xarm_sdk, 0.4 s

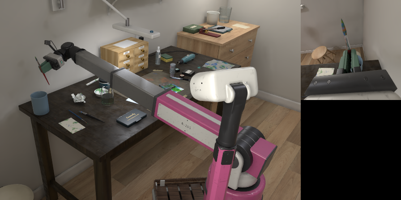R 555 842 984, -71 64 -30, 67 74 0, 7. Camera -904 453 1604, 87 -10 -49, -10 -99 3
arm.set_servo_cartesian([555.3, 842.4, 984.5, -179.7, -72.8, 137.8])
arm.set_gripper_position(65)

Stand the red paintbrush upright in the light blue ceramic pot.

arm.set_servo_cartesian([522.1, 868.5, 937.0, -179.0, -80.8, 137.1])
arm.set_gripper_position(1)
